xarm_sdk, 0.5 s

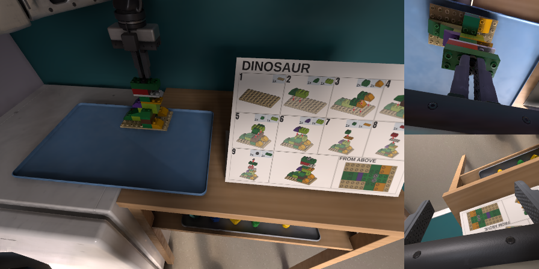R 267 -303 233, 0 0 -100, 0 100 0, 110. L 552 307 179, 0 0 -100, 15 -99 0, 8. Base. Head 15 46. Camera 118 21 433, 67 18 -72, 26 -97 0
right.set_servo_cartesian([267.1, -302.6, 232.7, 180.0, 0.0, 179.9])
right.set_gripper_position(850)
left.set_servo_cartesian([552.0, 307.1, 178.7, -179.8, 0.2, 8.8])
left.set_gripper_position(63)
base.move(0.0, 0.0, 0.0)
head.move(14.9, 45.9)

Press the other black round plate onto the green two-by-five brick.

right.set_servo_cartesian([267.3, -302.5, 232.6, 180.0, 0.0, 179.9])
left.set_servo_cartesian([552.0, 307.0, 167.5, -180.0, -0.1, 8.6])
left.set_gripper_position(0)
base.move(0.1, 0.0, 0.0)
